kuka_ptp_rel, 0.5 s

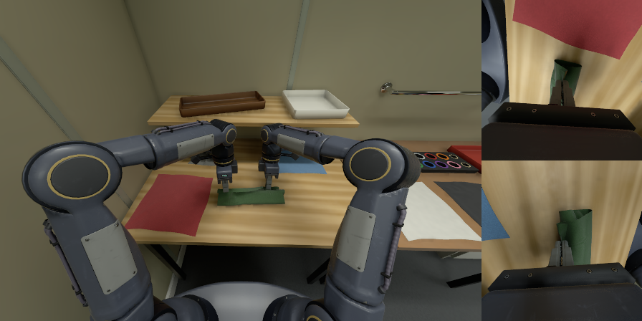R joints -10 39 11 78 -20 84 -61, 476 -114 28, -24 0 -97, -97 3 24, 2. L joints -22 30 9 87 -18 81 -45, 429 55 74, -13 0 -99, 98 13 -13, 2. Torso joints 309. Base. Head 0 42. Camera 56 0 549, 74 0 -67, 0 -100 0

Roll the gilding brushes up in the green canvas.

R: PTP_REL {A1 -0.01, A2 -0.04, A3 0.00, A4 0.05, A5 0.00, A6 -0.02, A7 0.02}
R: GRIP(3.0)
L: PTP_REL {A1 3.35, A2 6.81, A3 0.88, A4 -8.10, A5 0.60, A6 5.47, A7 -10.28}
L: GRIP(3.0)
